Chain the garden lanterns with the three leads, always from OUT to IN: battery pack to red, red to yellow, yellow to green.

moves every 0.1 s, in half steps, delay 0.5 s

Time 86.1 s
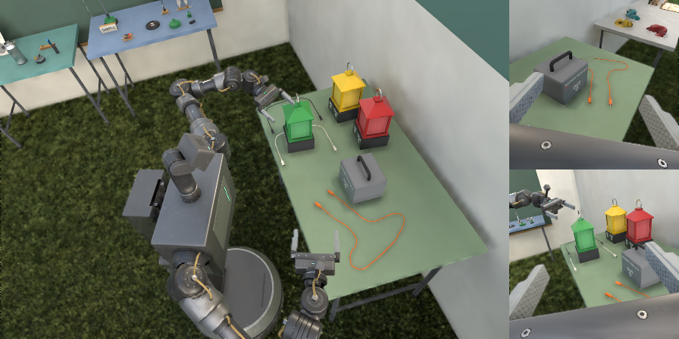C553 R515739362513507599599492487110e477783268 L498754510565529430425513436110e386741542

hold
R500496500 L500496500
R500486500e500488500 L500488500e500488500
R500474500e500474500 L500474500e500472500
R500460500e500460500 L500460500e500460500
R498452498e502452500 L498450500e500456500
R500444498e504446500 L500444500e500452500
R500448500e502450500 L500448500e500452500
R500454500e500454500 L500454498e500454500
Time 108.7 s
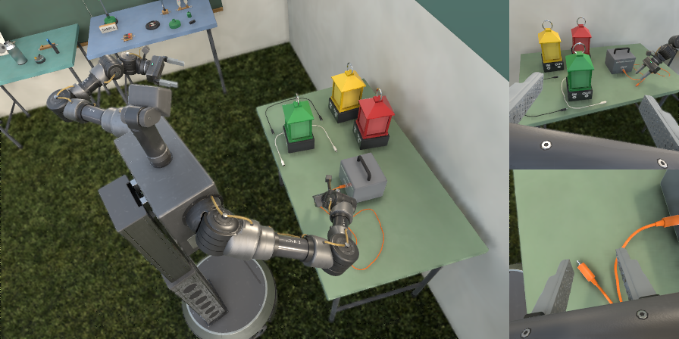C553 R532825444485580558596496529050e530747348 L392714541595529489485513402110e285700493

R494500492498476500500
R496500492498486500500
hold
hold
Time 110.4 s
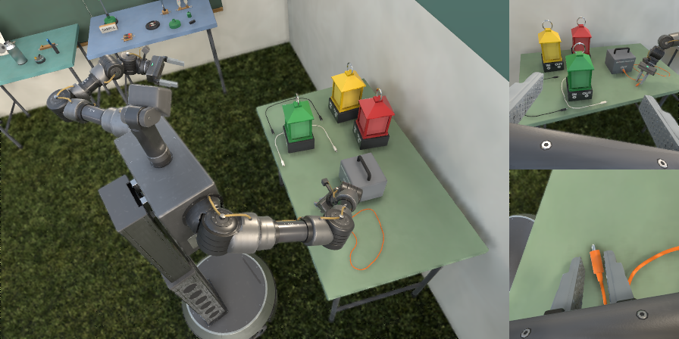C553 R528836443462582543575500566024e529746367 L392714541595529489485513402110e285700493

hold
hold
R500502500500500500476
hold
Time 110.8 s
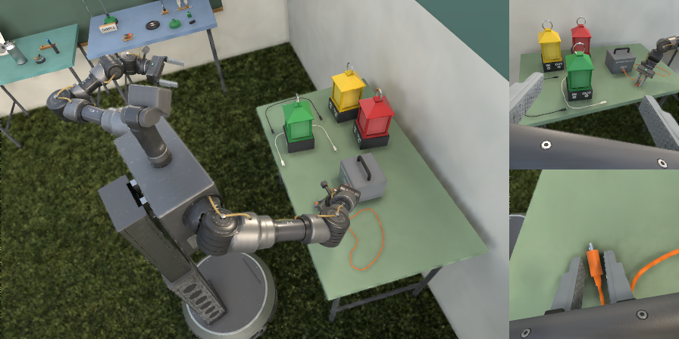C553 R528840443462582543575500566024e527748369 L391714541595529489485513402110e285700493

hold
hold
hold
hold
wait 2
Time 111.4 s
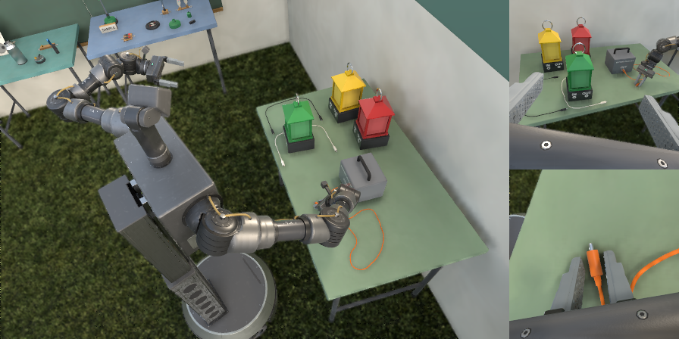C553 R528840443462582543575500566018e527748369 L391714541595529489485513402110e285700493

R500482500
R500458498
R500428494500508502500
R494412484498518504500
R492404478498526504500
R490408476496530506500
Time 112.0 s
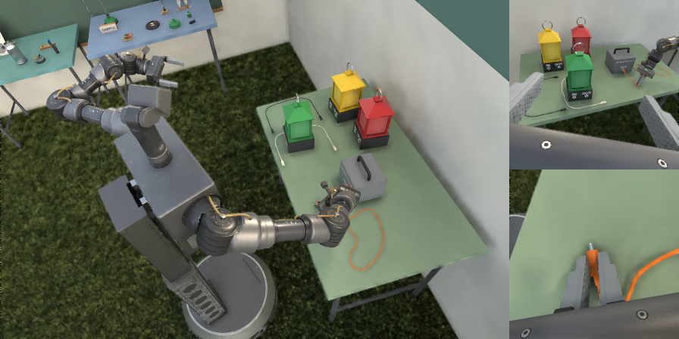C553 R528840443462582543575500566011e528747368 L391714541595529489485513402110e285700493

R490428480498524506500
R494450486498518504500
R498476494
R500492498
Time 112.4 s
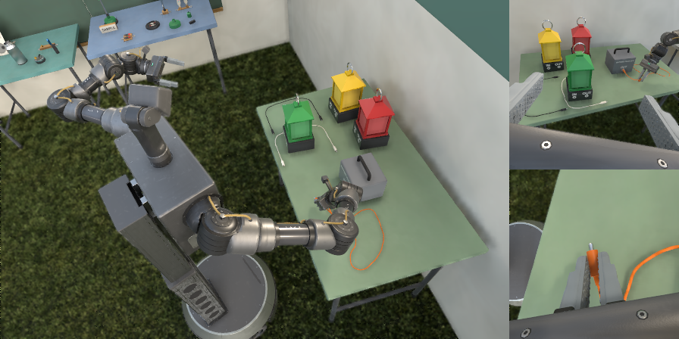C553 R527821440467582547583502556011e533741355 L392714541595529489484513402110e285700493

hold
hold
hold
B503500503
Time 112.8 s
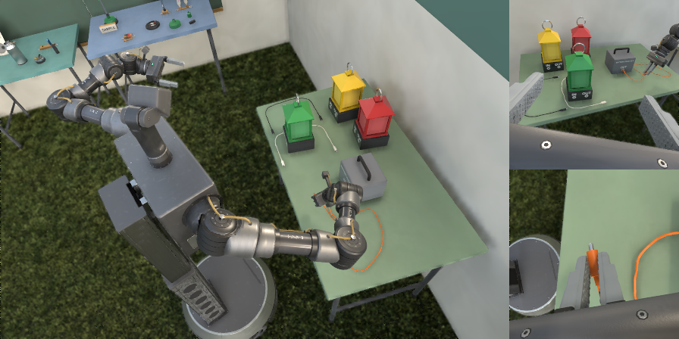C553 R526813438470582549588505546011e535737346 L391714541595529489484513402110e285700493

B513500513
B528501529
R504504508 B542502543
L508506512 B553502552
B559503557
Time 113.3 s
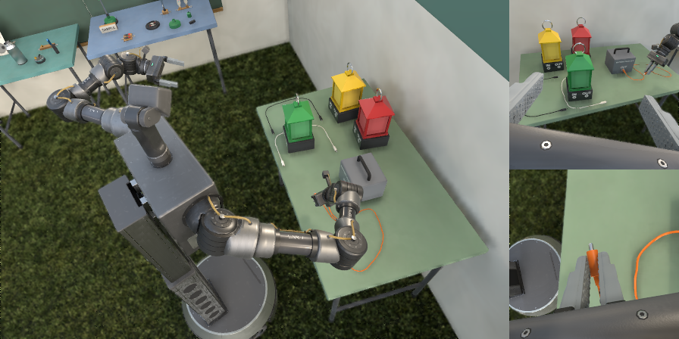C553 R526812439470582549588505547011e535737347 L391713541595529489485514402110e285700493

L500502504 B562503562
R496498500 B560503561
B554503553
B544502544
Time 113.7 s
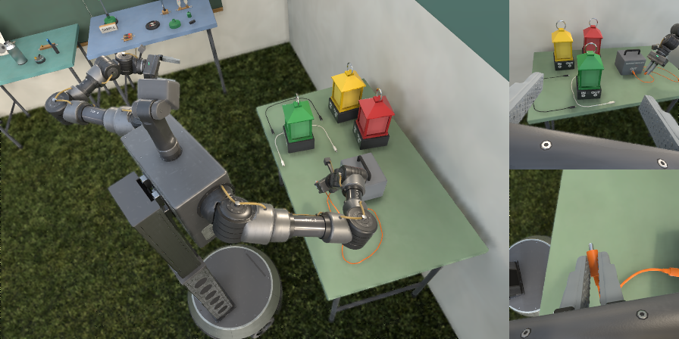C553 R532813462465582545583504556011e552737372 L387713549596529500496514401110e287700489

B532501532
R500496494 B516501516
R500496490 L500496492
hold
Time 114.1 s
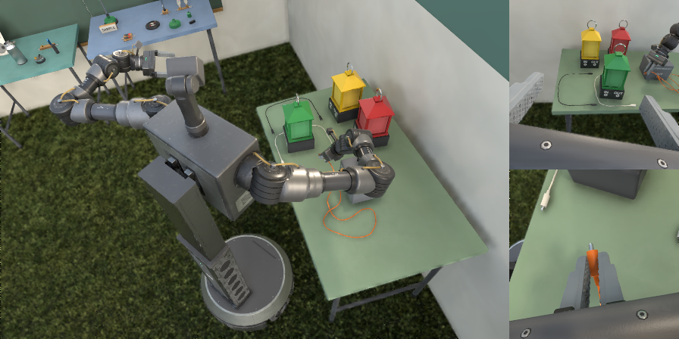C553 R538813501457582538572505570011e572737415 L380714562594529516513513402110e292700485

R498496494
L500500500
hold
hold
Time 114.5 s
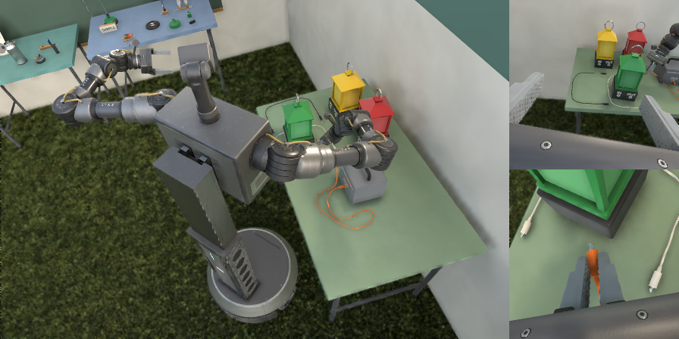C553 R538813515455582535567505574011e577737431 L377714566593529522519513403110e293700484

hold
hold
R502500500500508502500
R508502508500516504500
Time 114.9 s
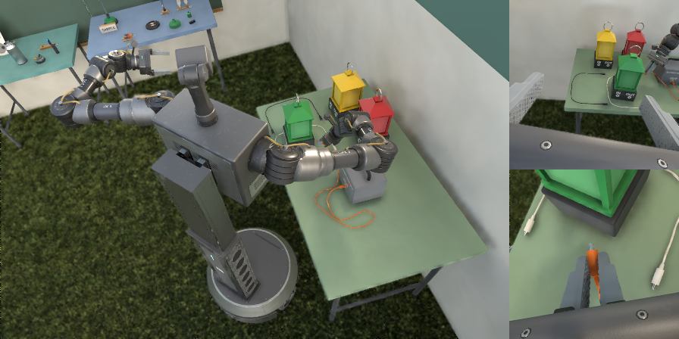C553 R538813514455582536567505574011e577737430 L377714565593529522519513403110e293700484

R514504512502524506500
R516504514502530508500
R518502514502536508500
R518502514502538510500
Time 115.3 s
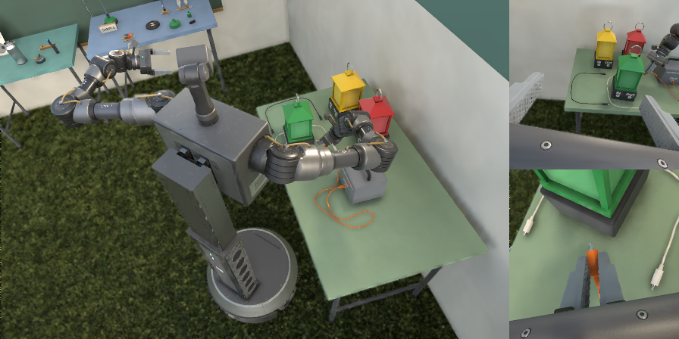C553 R538813514455582537569505573011e577738430 L377714565593529522519514403110e293700484

R520504516504538510500
R522506518504538510500
R522504518502540510500
R520502516502540510500
